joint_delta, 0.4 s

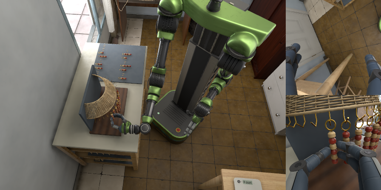R joints -30 31 48 91 75 15, 650 -161 130, 8 -99 -10, -100 -7 -2, 11, tips 0 -14 145, 12 14 147, -12 14 147. L joints 8 -34 135 0 -108 -1, 300 253 22, 52 7 -85, -84 -11 -53, 126, tips 0 75 145, 12 -74 147, -12 -74 146. Torso joints 595. Base. Camera 888 350 1340, -36 -35 -86, -70 71 0

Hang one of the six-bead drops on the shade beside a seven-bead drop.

R501501492498499507496t500502500i500498500m500498500
